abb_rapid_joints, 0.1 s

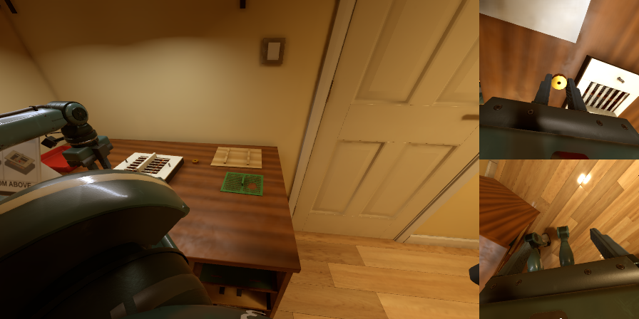R joints 111 45 -89 114 -70 98 -110, 384 -162 167, 0 0 -100, 0 -100 0, 110. L joints 78 134 -83 94 98 -88 91, 67 674 70, 0 0 -100, 74 67 0, 27. Torso joints 247. Base. Head 45 34. Camera 92 63 413, 59 58 -56, 71 -71 0
T_ROB_R: MoveAbsJ [111.0,45.2,-89.1,114.1,-69.9,98.2,-109.5], vmax, fine, tool0;
T_ROB_R: g_MoveTo 110.0;
T_ROB_L: MoveAbsJ [78.0,134.4,-83.0,93.6,98.2,-88.0,91.5], vmax, fine, tool0;
T_ROB_L: g_MoveTo 27.0;
Set_torso [246.6];
Set_base [0.0,0.0,0.0];
Set_head [44.9,34.1];

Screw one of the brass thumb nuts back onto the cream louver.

T_ROB_L: MoveAbsJ [77.9,134.4,-82.7,93.5,98.3,-88.3,91.5], vmax, fine, tool0;
T_ROB_L: g_MoveTo 21.1;
Set_base [-0.1,0.1,0.0];
